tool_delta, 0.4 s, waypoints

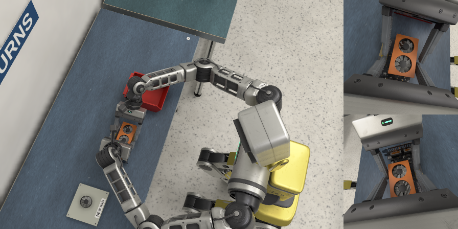R -105 1344 489, -21 69 -69, -96 0 29, 78. L -116 1357 465, 18 80 57, 96 -1 -29, 75. Base. Camera 1377, 5 92 39, 100 -6 0

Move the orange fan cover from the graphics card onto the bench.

R496501503500500500500 L482501521500500500500 B500500500
